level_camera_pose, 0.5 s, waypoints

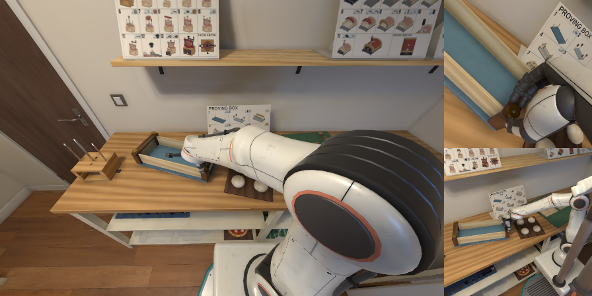R -94 604 488, 1 100 0, 8 0 100, 30, tips 21 41 177, 33 92 178, 9 92 178, -14 57 94, -30 56 84. Base. Head 0 44. Camera 1615, 0 69 72, 100 0 0
R477651372501600500508500600030t500500500i500500500m500500500r500500500l500500500 B500500500 E500500

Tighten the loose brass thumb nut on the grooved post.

R477652372500600500495500600008t500503499i500489500m500495499l501500500
